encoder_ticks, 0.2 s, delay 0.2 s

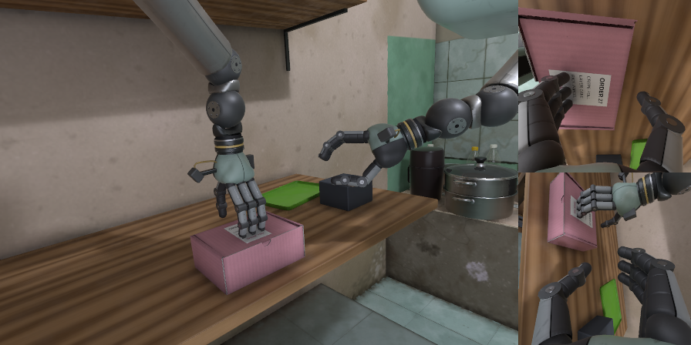R joints -28 65 -53 137 41 -10 38, 344 -162 180, 82 43 -37, 46 -12 88, 39, tips 0 -29 145, 23 28 146, 0 28 147, -23 28 146. L joints 90 3 -123 86 -56 1 -20, 495 -6 91, 3 0 -100, 97 -23 3, 100, tips 0 60 145, 23 -58 146, 0 -58 146, -23 -59 146. Torso joints 895. Base. Camera 31 426 332, 65 -73 -22, -76 -65 -9
1727,2787,1447,3604,2512,1932,2483,39,0,-29,145,23,28,146,0,28,147,-23,28,146,3075,2080,645,3025,1408,2055,1825,100,0,60,145,23,-58,146,0,-58,146,-23,-59,146,895,0,0,2048

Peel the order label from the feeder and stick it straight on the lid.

1727,2787,1447,3605,2512,1931,2482,39,0,-29,145,23,28,146,0,28,147,-23,28,146,3073,2085,649,3060,1406,2026,1849,100,0,60,144,23,-58,146,0,-58,146,-23,-58,146,895,0,0,2048
